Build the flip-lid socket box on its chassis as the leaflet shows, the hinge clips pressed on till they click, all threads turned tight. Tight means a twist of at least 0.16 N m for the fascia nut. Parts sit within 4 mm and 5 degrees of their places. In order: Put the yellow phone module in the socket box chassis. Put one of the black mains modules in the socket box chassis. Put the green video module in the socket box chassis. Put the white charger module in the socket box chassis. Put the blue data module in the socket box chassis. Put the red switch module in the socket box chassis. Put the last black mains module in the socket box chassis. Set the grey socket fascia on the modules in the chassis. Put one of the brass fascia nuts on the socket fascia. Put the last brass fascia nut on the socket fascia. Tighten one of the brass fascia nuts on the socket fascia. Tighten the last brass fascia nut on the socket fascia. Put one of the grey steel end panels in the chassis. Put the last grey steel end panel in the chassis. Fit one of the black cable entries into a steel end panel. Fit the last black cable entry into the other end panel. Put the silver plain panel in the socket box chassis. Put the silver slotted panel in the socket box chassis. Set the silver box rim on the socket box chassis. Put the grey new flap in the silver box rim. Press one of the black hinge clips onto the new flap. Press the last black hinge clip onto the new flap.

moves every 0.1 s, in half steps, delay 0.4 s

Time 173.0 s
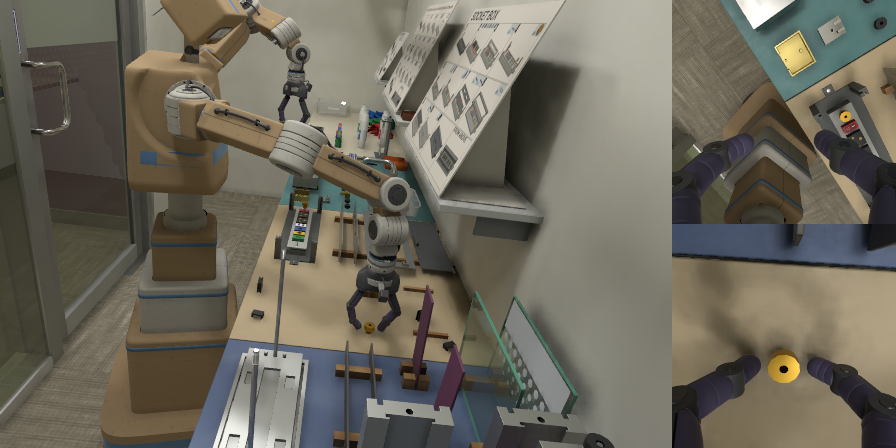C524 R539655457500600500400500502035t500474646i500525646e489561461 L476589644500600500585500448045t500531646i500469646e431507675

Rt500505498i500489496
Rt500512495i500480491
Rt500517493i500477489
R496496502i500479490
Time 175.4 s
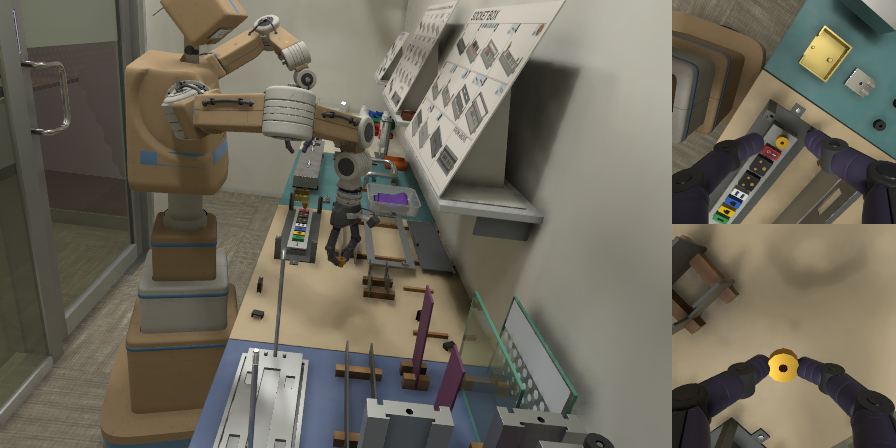C524 R520632491501600499434500425016t500482645i500516645e484543456 L484607630500600500579500562030t500524646i500477646e448519669

R455494576500438500500 L505522485500434500500
R452498580501436502500 L507522484499434498500
R453500582501438502500e527490562 L507522484499436498500
R450506585501438502500e528492575 L507522484500434500500
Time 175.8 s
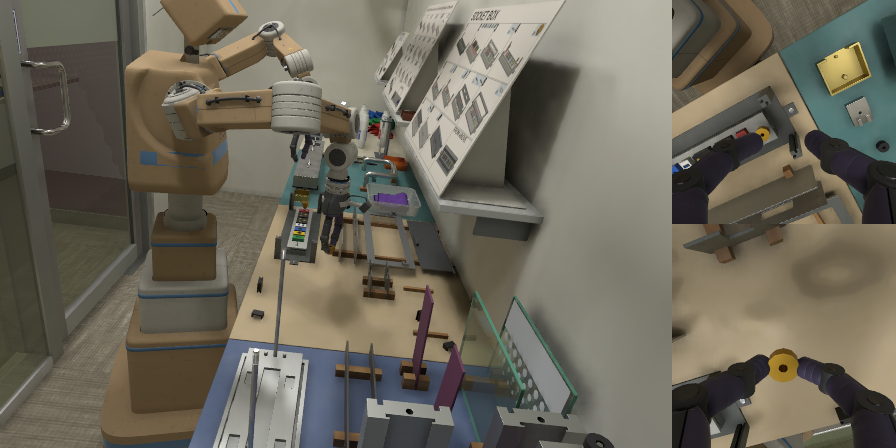C524 R512631504500600499466499406016t500482645i500516645e487541461 L486612627500600500542500591031t500524646i500476646e452523667

R449512588501440502500e527498584 L507524484500434500500
R452518580501448502500 L507524484499434498500e516522485
R459522569502460499500 L507524484499434498500e511510480
R467524552502474499500 L507526484500434500500e513512480
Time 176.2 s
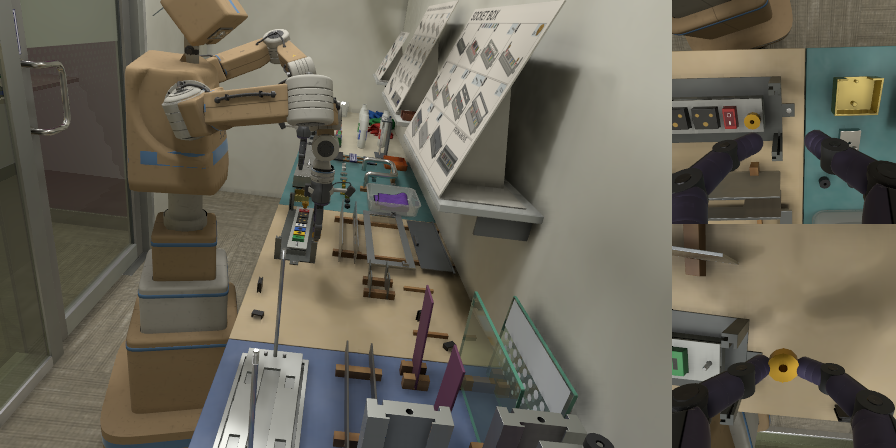C524 R503631520501600499511499401016t500482645i500516645e492539472 L488617623500600500496500600031t500524646i500476646e456528664

R477524535500486500500 L507524484500436500500e515522483
R486528523500492500500 L506526483499436498500e516530485
R489528515 L508528482499436498500
R493518509 L508532482499434498500
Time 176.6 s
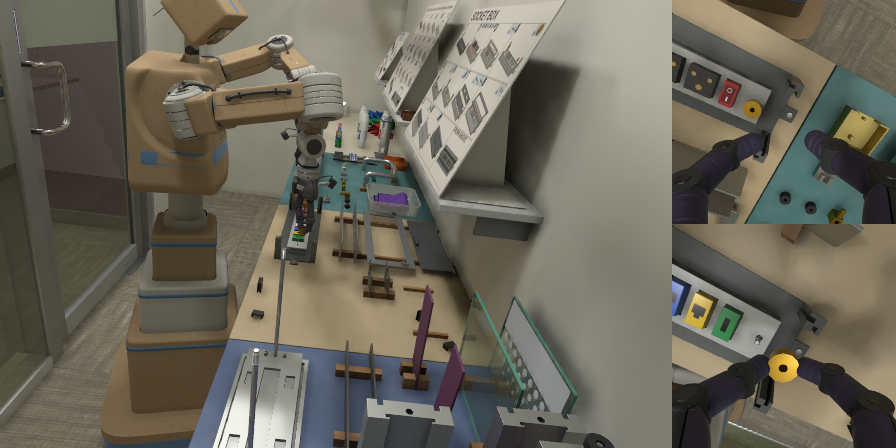C524 R494636536500600499544499410016t500482645i500516645e497540489 L490623620500600500450499587031t500524646i500476646e460532660

L508534482500434500500
L508534484500440500500
L507536484499448498500
Rt500517492i500479491 L504536488499466498500
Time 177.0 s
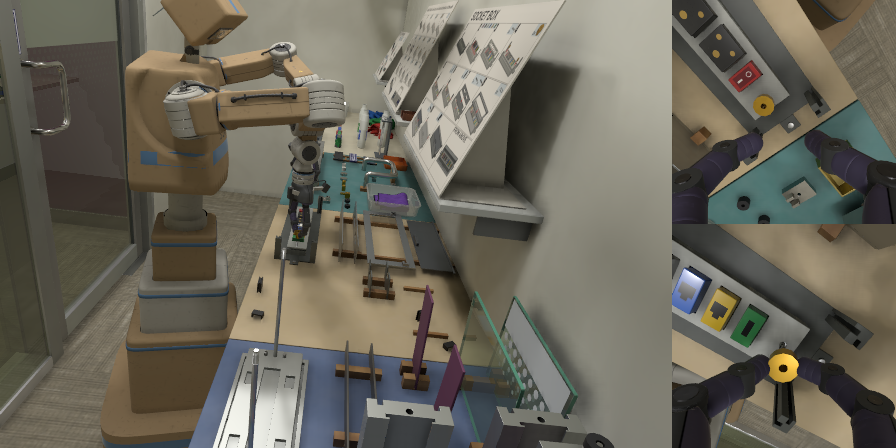C524 R492642541500600499549499413016t500482645i500516645e499544496 L492629616500600500416499554031t500524646i500476646e463537657

L503532490499484498500
L500518496
L498504501
L496498502500500500500
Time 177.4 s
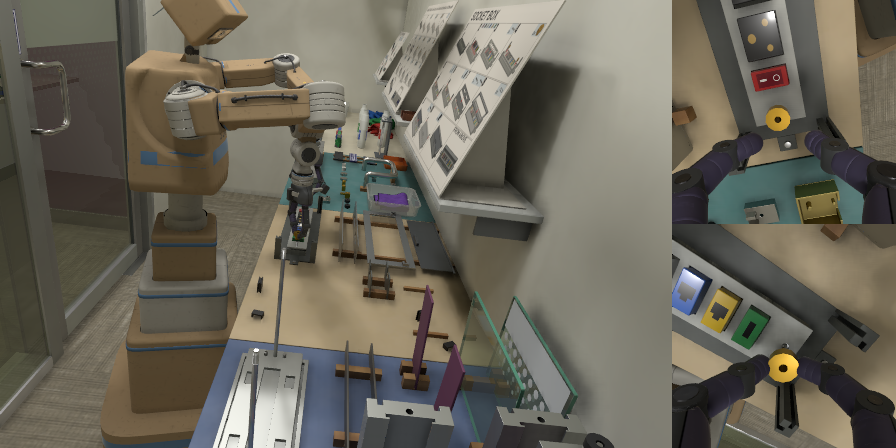C524 R492642541500600499549499413016t500482645i500516645e499545497 L494637613499600500401499516031t500524646i500476646e466546654

hold
hold
hold
hold
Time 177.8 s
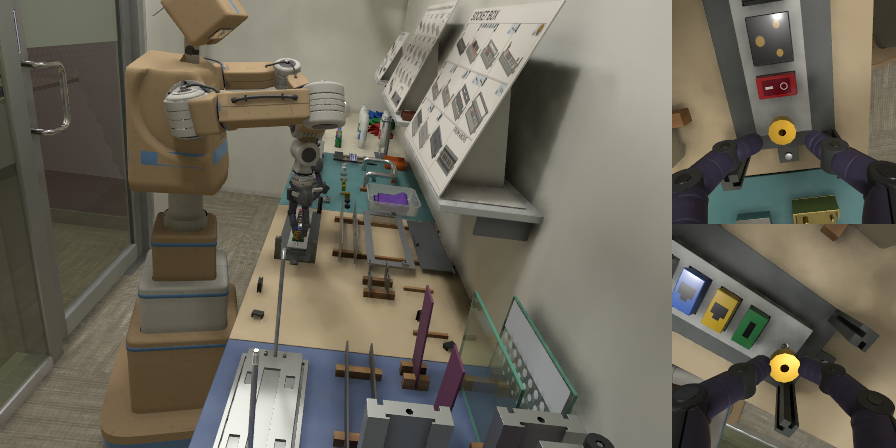C524 R492642541500600499549499413016t500483645i500516646e499545497 L494641612500600500401500513031t500524646i500476646e467549652

R499498498
L499496503
hold
L498498501
Rt500516493i500477490
hold
R496498502501506497500
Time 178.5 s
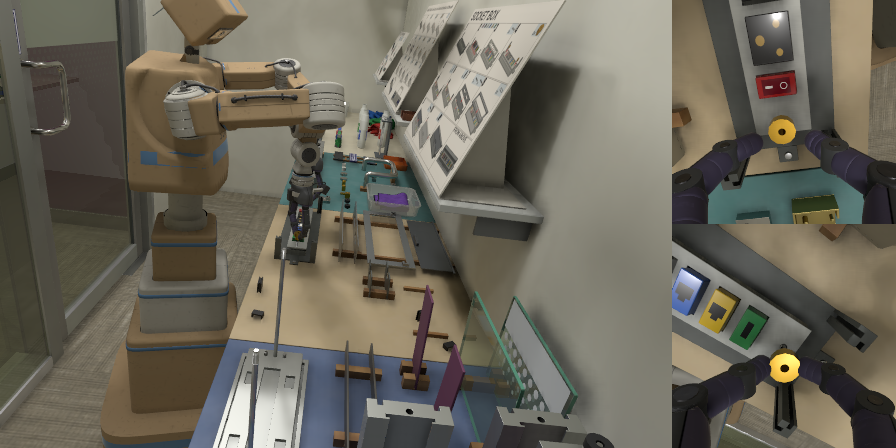C524 R492642541500600499549499413016t500483645i500516646e499545496 L494641612499600500401499512031t500524646i500476646e467549652

R496502502500518496500
R494506502500520496500
R496510502498514496500
R496508500
R498502501
hold
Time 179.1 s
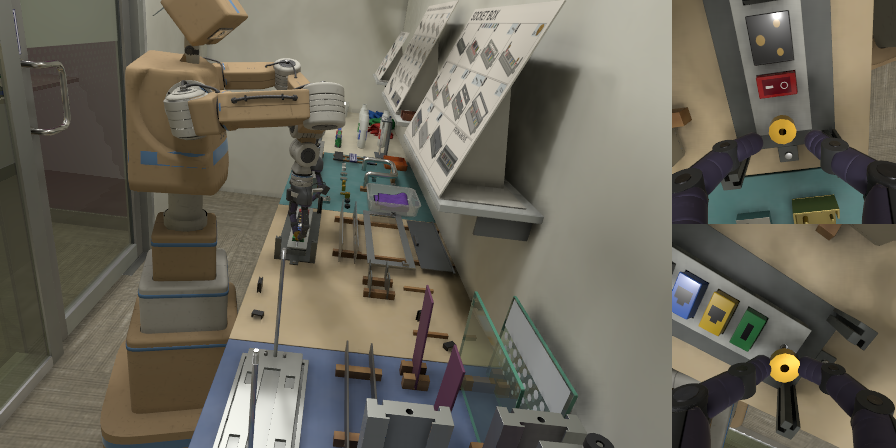C524 R492643541502600500543499410016t500483645i500516646e499545497 L494641612499600500401499512031t500524646i500476646e467549652

hold
hold
R498500501t500515494i500478491 L498508501
R498504501t500514495i500480492 L497518499
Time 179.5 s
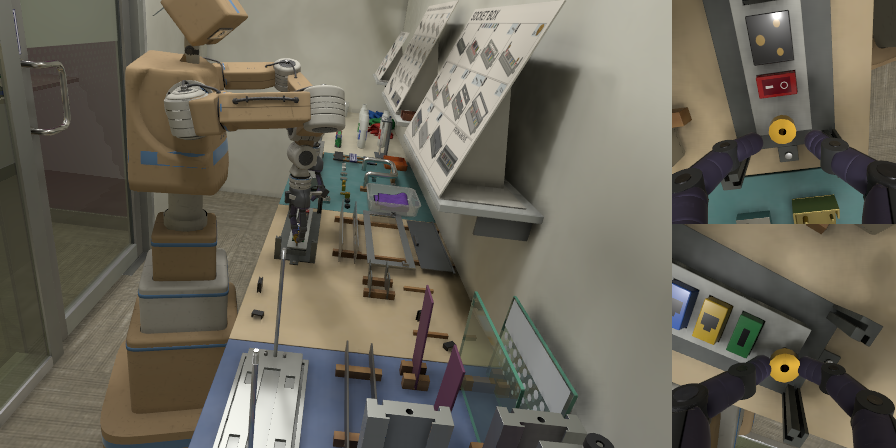C524 R492645541503600499538498407016t500483645i500516646e499547498 L494641612499600500401499512031t500524646i500476646e467549652

R497508499t500513495 L497524499
R496506500i500481492 L497520499e504508494
R496504502 L497512499499500498500
L498502501
R498498501t500512495i500482493
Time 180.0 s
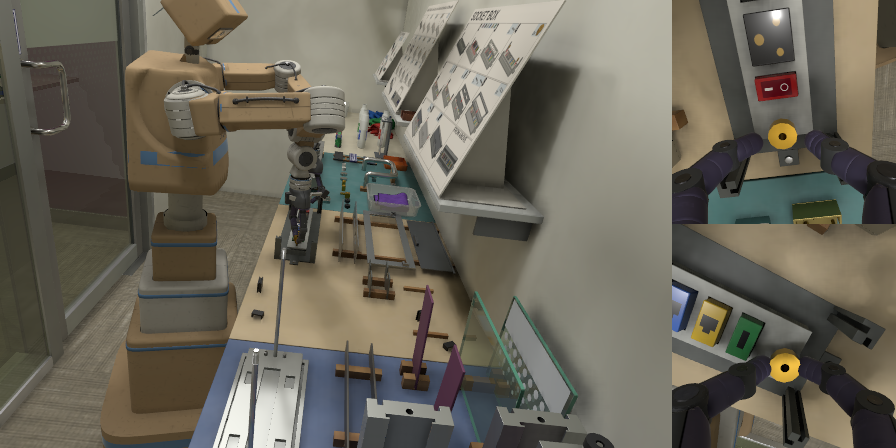C524 R492646541503600499538498407017t500483645i500517646e500547498 L494644612499600500401499512031t500524646i500476646e467551652

Lt500494500i500506500
Lt500499500i500502500
Lt500494499i500508498
Lt500495500i500505500
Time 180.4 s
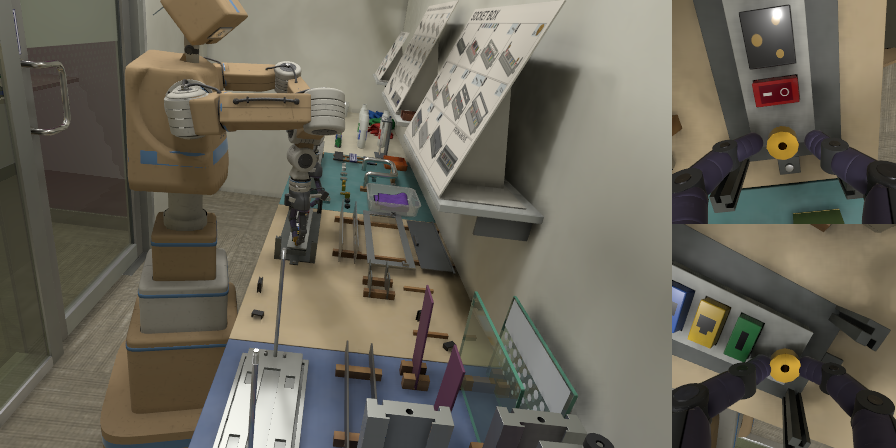C524 R492647541503600499538497407017t500483645i500517646e500548498 L494646612500600500401500512031t500524646i500476646e467552651

Lt500495500
Lt500501500i500500501
Lt500496498i500508497
Lt500491496i500515494
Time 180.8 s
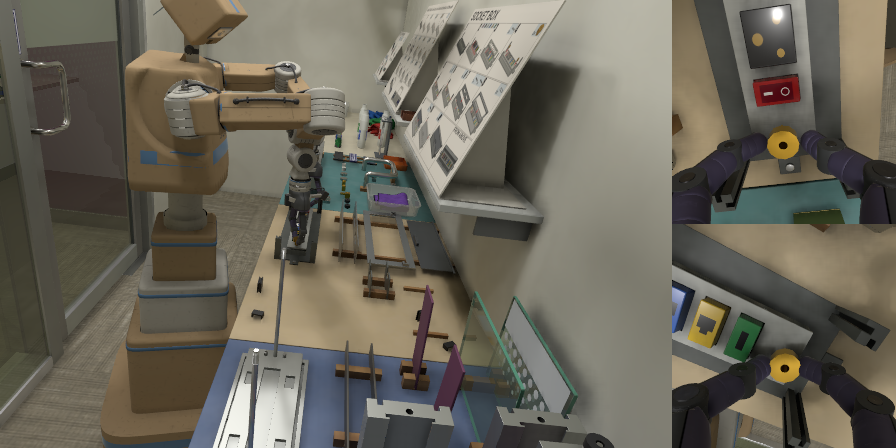C524 R492647541503600499538498407017t500483645i500517646e500548498 L495646612500600500401500512022t500520646i500481646e467552651

Lt500487495i500519492
Li500517493
Lt500488496i500518493
hold
hold
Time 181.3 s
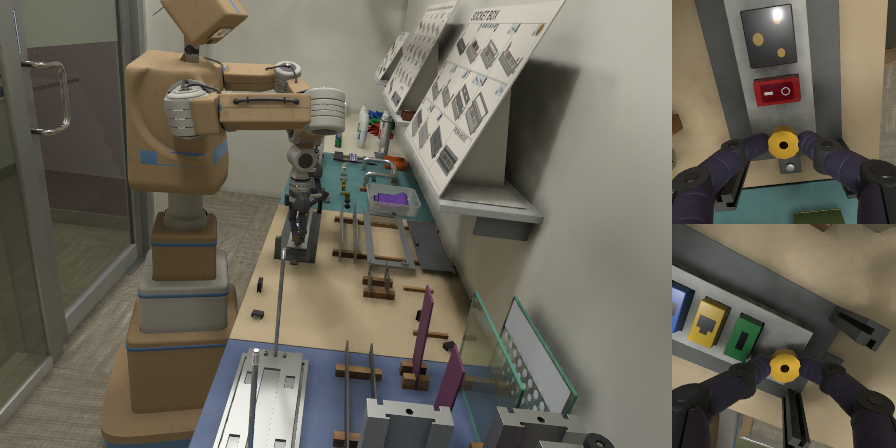C524 R492647541503600499538498407017t500483645i500517646e500548498 L495646612500600500401500512018t500518645i500483646e467552651

R498498501502536499500 L498498501500544500500
R498498501504572498500 L498498501500590500500
R498498501504590498500 L498498501500612500500
R498498501504588498500 L497498499500610500500e500476483
R498498501504588498500 L497498499499610498500
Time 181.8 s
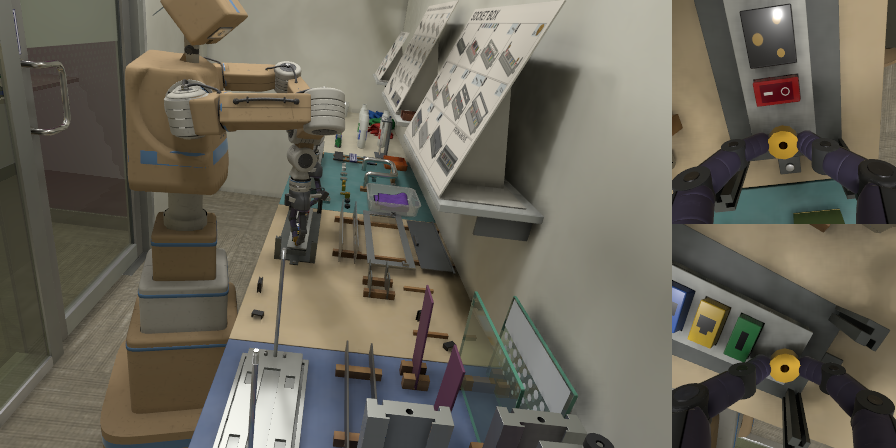C524 R492647541503600499538498407017t500483645i500517646e500548498 L495646612500600500401500512017t500517645i500483646e467552651

R497498499504590498500e500504500 L496498500499612498500
R497498499504590498500 L498498501500612500500
R497498499504590498500 L498498501500612500500
R497498499504590498500 L496498500500610500500e498492490
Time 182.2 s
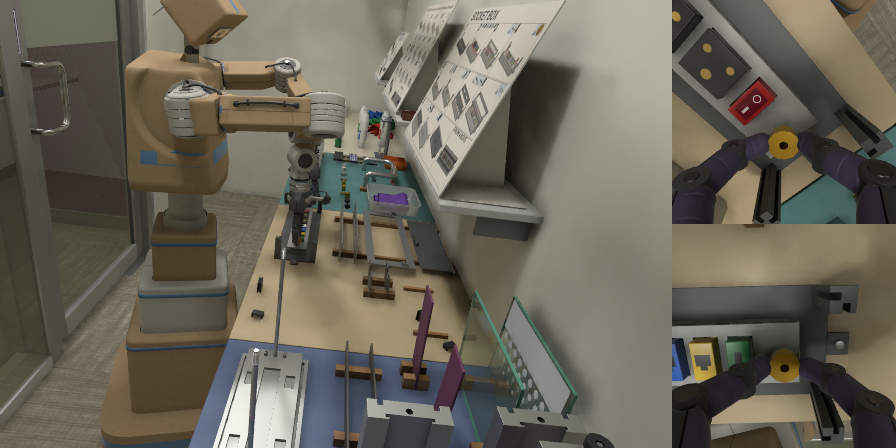C524 R492647541503600499482500402017t500483645i500517646e500551497 L495646612500600500432500574017t500517646i500483646e467548649

R497498499502588499500e500492504 L496498500500608500500e498498496
R497498499502588499500 L496498502500612500500e500504496
R497498499504588498500 L498498501500610500500e502506499
R496498500504590498500 L498498501500610500500e501502497
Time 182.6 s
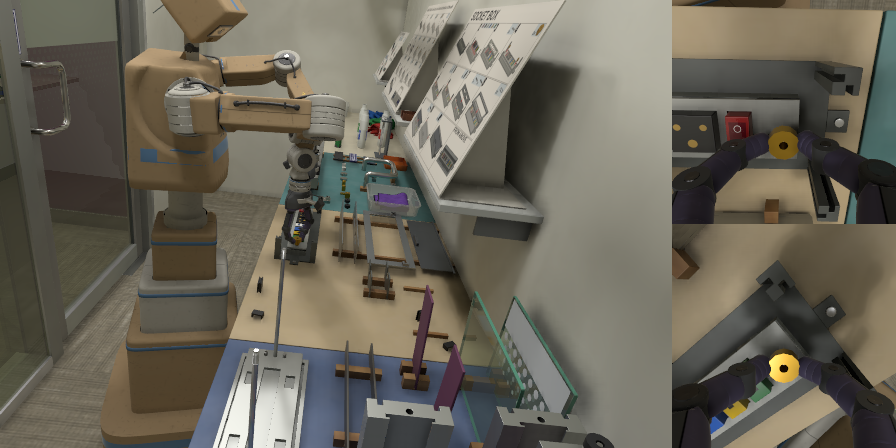C524 R492647541504600499426502433017t500483645i500516646e500552497 L495646612500600500508500600017t500517646i500483646e467543647

R496498500504588498500 L497498499500610500500e501504497
R496498500504588498500e501498502 L496498500500610500500e501504497
R497498499504588498500e498486505 L496498502500610500500e501502497
R497498499502590499500 L496498502500612500500e501504497
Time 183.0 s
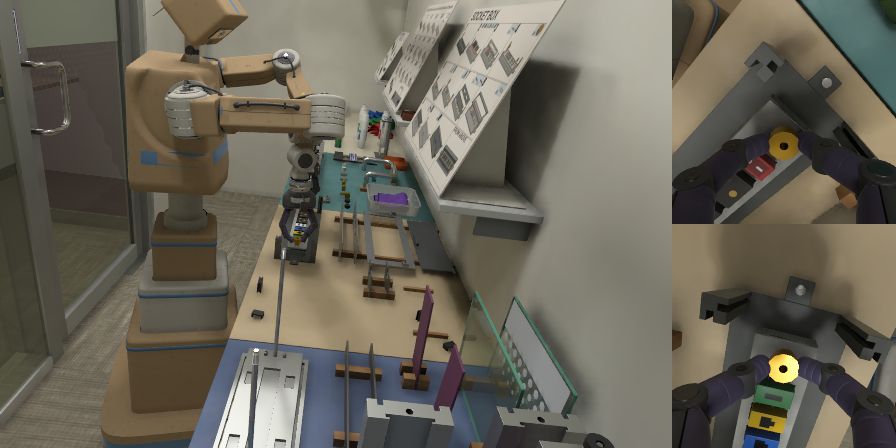C524 R492647541504600499400504492017t500483645i500516646e500551497 L495647612500600500577500564017t500517646i500483646e467543646

R496498500503590501500 L497498499500612500500
R496498500504588498500 L497498499500610500500e501502497
R496498500504588498500 L496496500500610500500e502508504
R496498500504590498500e501500497 L496498502498612501500
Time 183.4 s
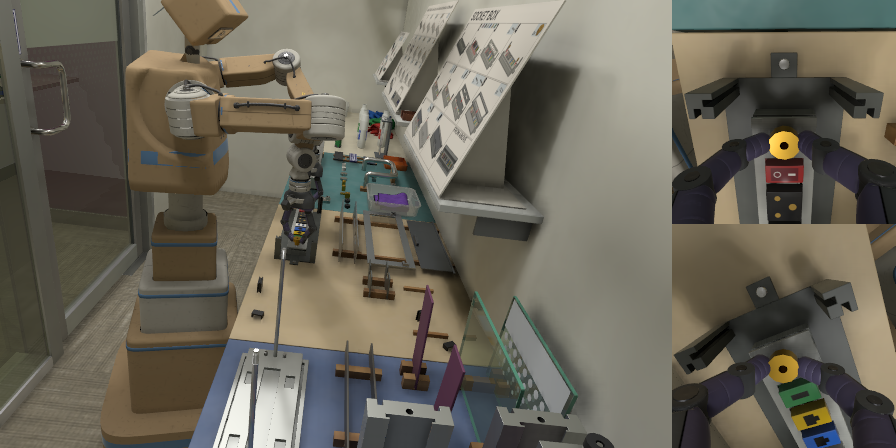C524 R492647541504600499415504553017t500483645i500516646e500551497 L495647612499600500599501490017t500517646i500483646e467542646

R496498500504590498500e500488504 L496498502498612501500e500502500
R496498500504590498500 L496496502499612498500e501504502
R496498500504590500500 L496498502499612498500e501502497
R496498500504588500500 L498498501500610500500e501504497
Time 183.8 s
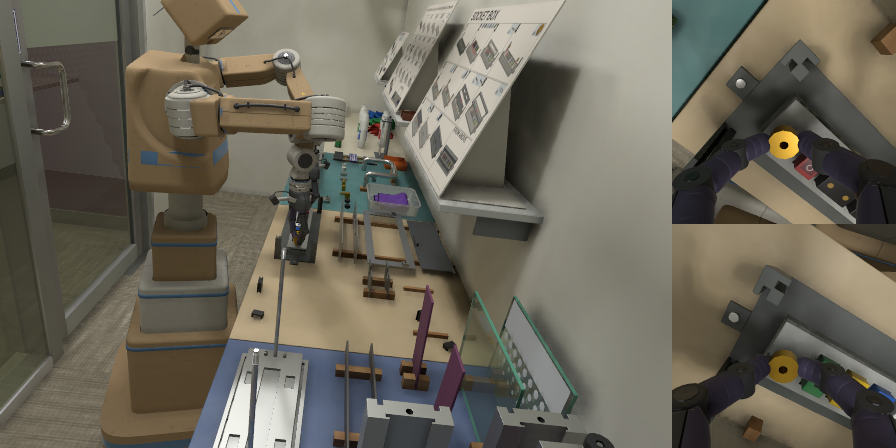C524 R492647541504600499464503593017t500483645i500516646e500552497 L495647612500600500562501421017t500517646i500483646e467543646

R496498500504588498500 L498496501500610500500
R496498502502588499500 L496496502500610500500
R496498502502582499500 L496498500500604500500
R496498502502554499500e501500502 L498498501500566500500
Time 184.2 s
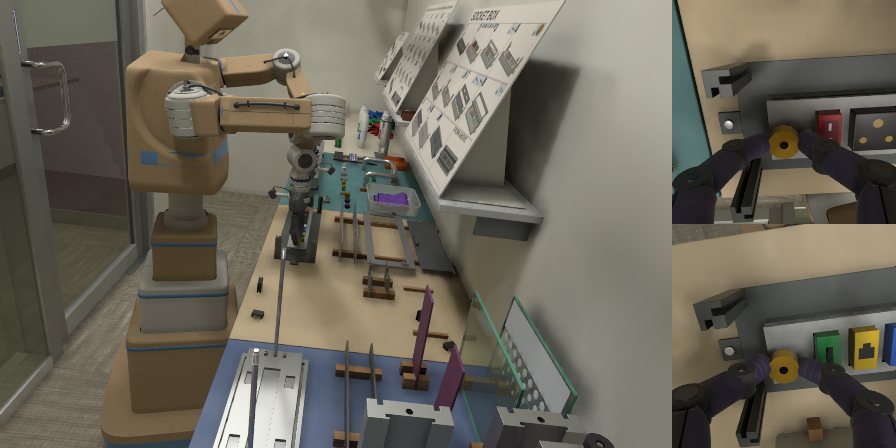C524 R492647541503600499529500596017t500483645i500516646e500551497 L495647612500600500485500401017t500517646i500483646e467542646

L496496502500524500500
hold
hold
Rt500509497i500486495 Lt500491497i500514495
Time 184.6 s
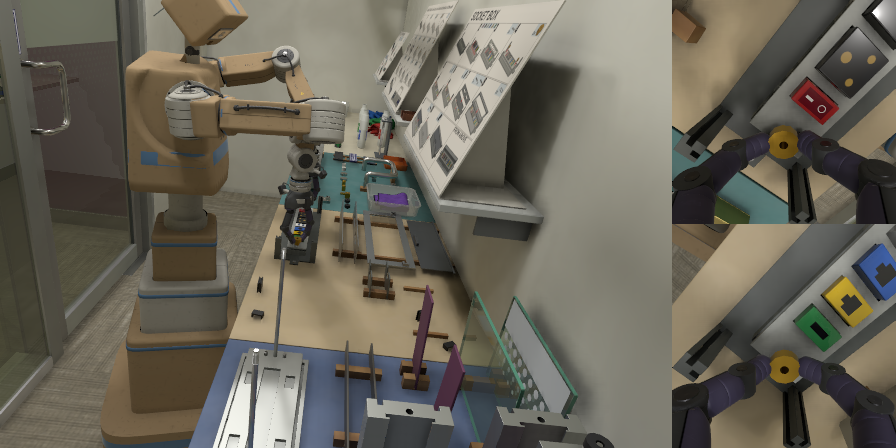C524 R492647541503600498579498561017t500483645i500517646e500553496 L495647612500600500419500441017t500517646i500483646e466540643

Rt500503499i500495499 Lt500497499i500505499
Rt500499500i500501500 Lt500501500i500499500
Rt500497500i500503500 Lt500503500i500497500
Rt500496500i500504500 L498498501t500504500i500496500
hold
Rt500499500 Lt500503500
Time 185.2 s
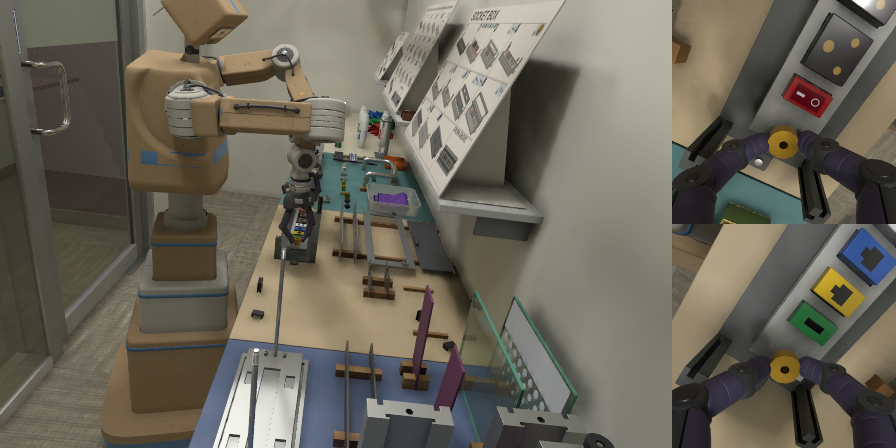C524 R492647541503600499584498553018t500483645i500518647e500553497 L495646612500600501414500450018t500517646i500482647e466539643

Rt500499501i500502500
Rt500498501 Li500499500
R500496500502502504500
R500494500503494507500 L498498501500494500500
R500496500502458506500t500499500 L497498499500458500500
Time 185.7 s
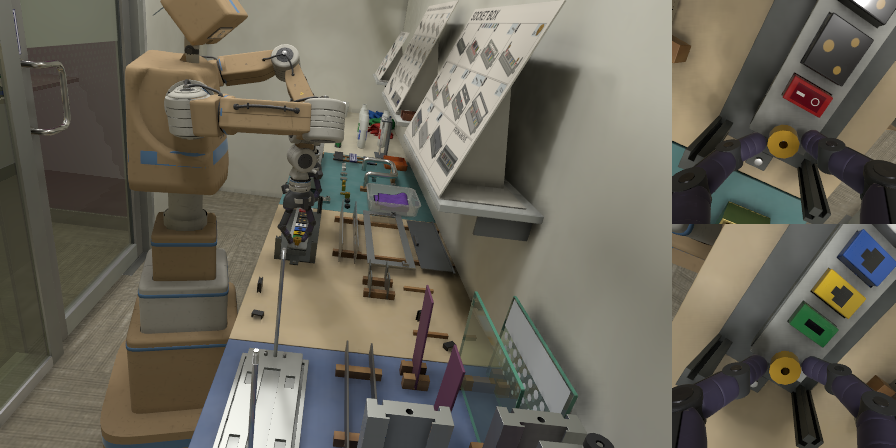C524 R492647541503600499584498554026t500479645i500522647e500553497 L495647612500600501414500450028t500522646i500478647e466539643

R498498501501418502500 L496498500500420500500
R498498501498398501500 L496498502499402498500
R498496501498392501500 L499496503499396498500
R498496501500394500500e499484507 L496498502500396500500
R497498499500394500500 L498498501500398500500
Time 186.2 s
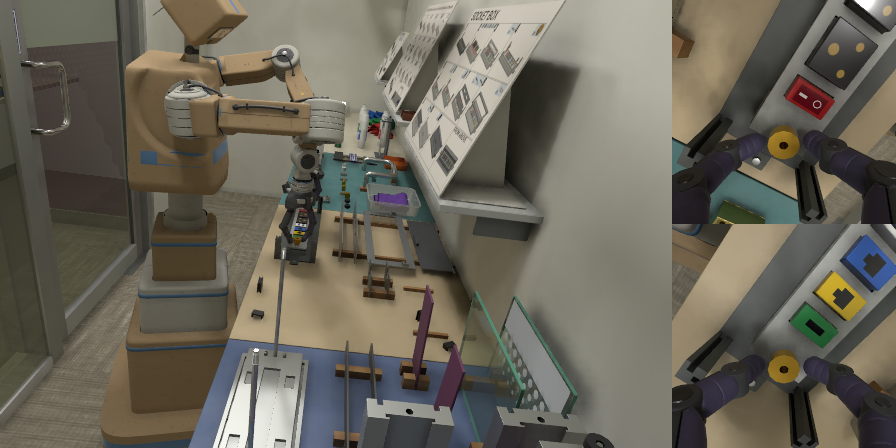C524 R492647541500600500578500563029t500477646i500523647e500553495 L495647612500600500420500440029t500523646i500478647e466540643

R497498499500392500500 L497498499500396500500
R498498501500394500500 L496498502500398500500
R498496501500392500500 L496498502500396500500
R496496502499394498500e499486507 L498498501500400500500
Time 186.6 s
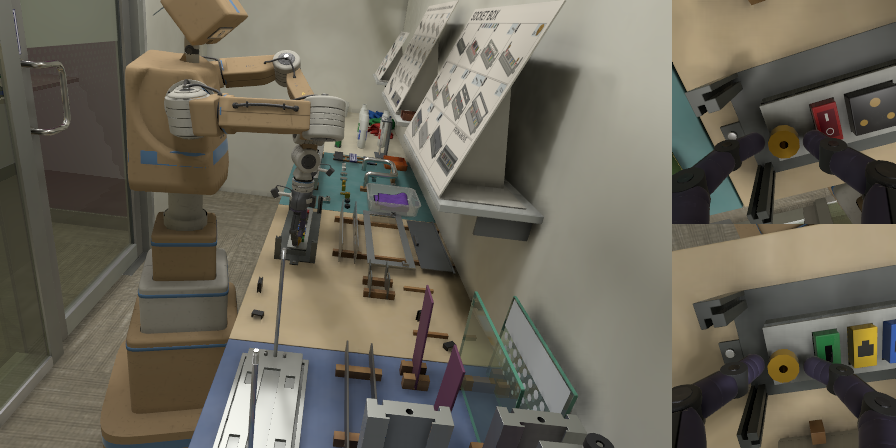C524 R492647541499600500514500599029t500477646i500523647e500551495 L495646612500600500481500402029t500523646i500478647e467544647

R496498502499396498500 L498498501501400502500
R498498501500394500500 L497496499501396502500
R498496501500394500500e498486505 L497496499502398499500e502516499
R497496499500394500500 L498498501502398499500e504504498
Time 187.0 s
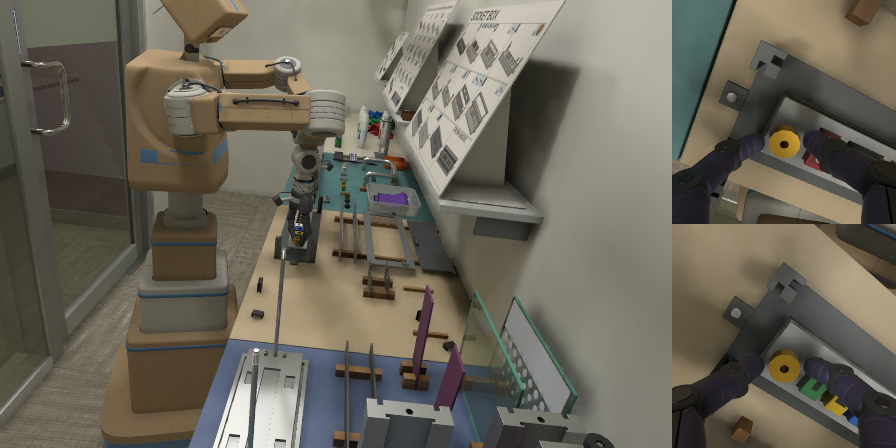C524 R492647541499600500439500580029t500477646i500523647e500549496 L494647612500600499554500416029t500523646i500478647e467549650

R497496499498392501500 L496498500500396500500e499502498
R498498501500392500500 L497498499500396500500e503500497
R498498501500392500500 L498498501500396500500e501500497
R497498499500392500500 L498498501500396500500e501498497
